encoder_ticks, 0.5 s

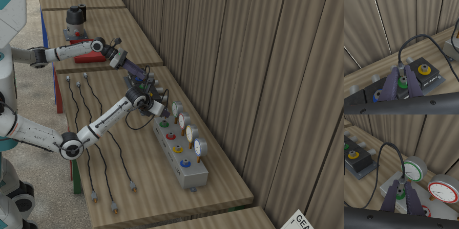R joints 53 3 -11 72 30 -77 -18, 729 -96 137, 63 42 -65, 55 -84 -1, 20. L joints 51 38 -34 79 61 -51 -8, 731 249 135, 77 -37 -52, -44 -90 -1, 20. Torso joints 347. Base. Camera 175 -1520 1144, 32 77 -55, 94 -33 9
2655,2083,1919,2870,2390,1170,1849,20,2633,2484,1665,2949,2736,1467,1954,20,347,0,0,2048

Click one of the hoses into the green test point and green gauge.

2624,2083,1915,2879,2383,1199,1847,0,2608,2484,1666,2950,2729,1489,1958,1,347,0,0,2048
